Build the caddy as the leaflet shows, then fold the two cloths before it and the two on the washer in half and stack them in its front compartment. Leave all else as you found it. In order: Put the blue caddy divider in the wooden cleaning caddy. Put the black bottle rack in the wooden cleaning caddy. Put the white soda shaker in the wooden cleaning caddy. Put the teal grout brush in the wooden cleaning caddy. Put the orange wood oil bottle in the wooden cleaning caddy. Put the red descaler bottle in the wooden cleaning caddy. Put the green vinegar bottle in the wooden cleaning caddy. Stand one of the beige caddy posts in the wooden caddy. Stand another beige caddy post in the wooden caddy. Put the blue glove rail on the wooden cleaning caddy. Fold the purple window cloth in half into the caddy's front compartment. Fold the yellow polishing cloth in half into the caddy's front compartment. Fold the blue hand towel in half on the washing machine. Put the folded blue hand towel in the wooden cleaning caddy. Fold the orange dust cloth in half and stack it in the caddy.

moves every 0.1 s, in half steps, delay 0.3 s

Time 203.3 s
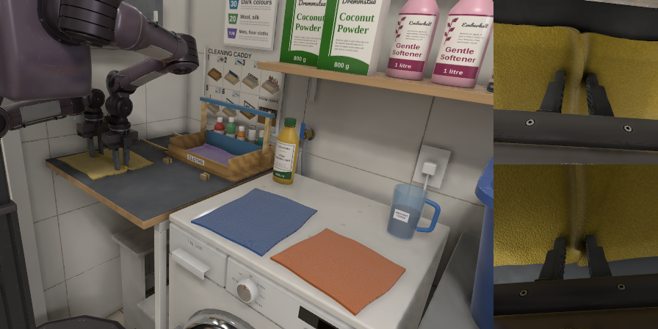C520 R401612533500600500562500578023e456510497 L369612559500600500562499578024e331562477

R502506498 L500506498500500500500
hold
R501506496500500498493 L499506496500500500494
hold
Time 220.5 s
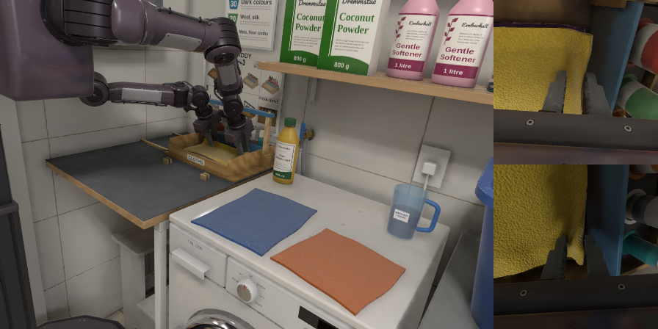C520 R507601567526591533557458570020e483499479 L475601593527591533557458570021e378545536

R495464495 L496464497
R490458487 L489460489
R485456480498502500506 L485456480500500500506
R480460472 L480462470
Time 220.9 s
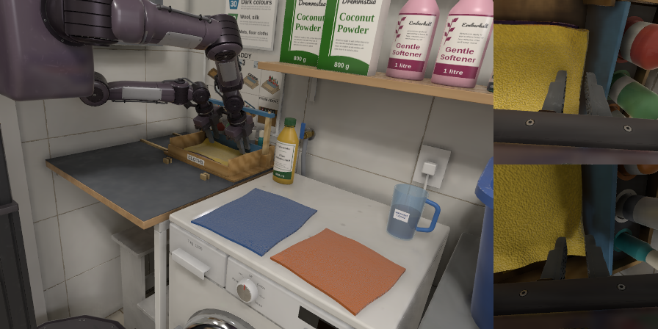C520 R507597567527591533557458570020e484497479 L475597593527591533557458570021e378545536

R477468467498500500510 L475468467500500500510
R477472463 L475472463498500502500
R475470463500500502504 L477472463498500502514
R477474465 L477474465
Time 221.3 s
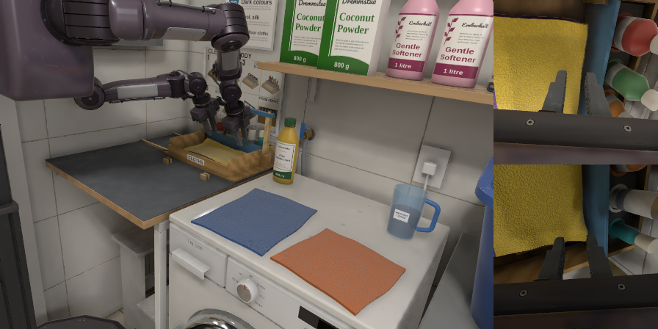C520 R504588563527591532558458570030e488491474 L472588588527591533557458570021e375548535

R480476468498500500503e508480481 L478476469500500500516
R480480474e504484487 L480480474
R483482478e504488487 L483484480498500500517
R488488483 L488488485
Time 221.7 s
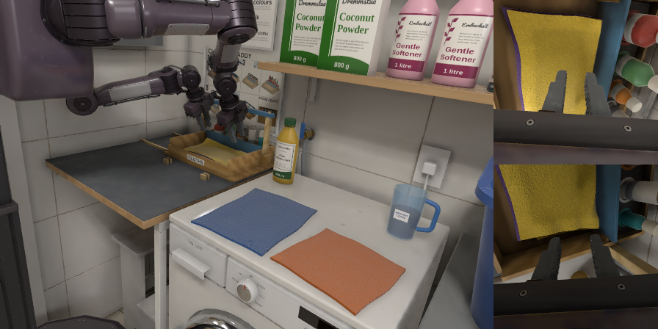C520 R499583555526591532558459570037e492486467 L467582581526591532558459570021e371553531

R492492489 L492492489
hold
R498496498
hold
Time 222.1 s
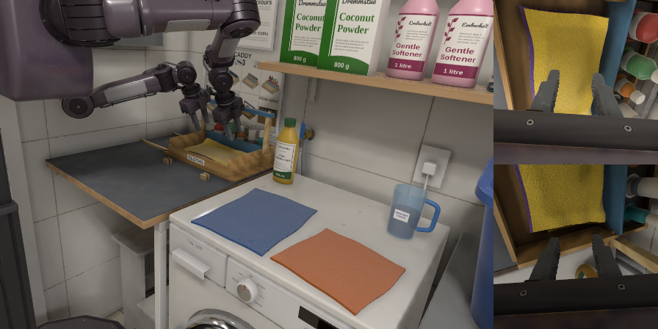C520 R496579551526591531558459571037e493483463 L465579577526591531558459571038e369555529

hold
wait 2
R489502491496498503504 L491502489497498504504
R482508484493498507510 L481506480493498507510
R475512477487496510500 L472510471489496508500
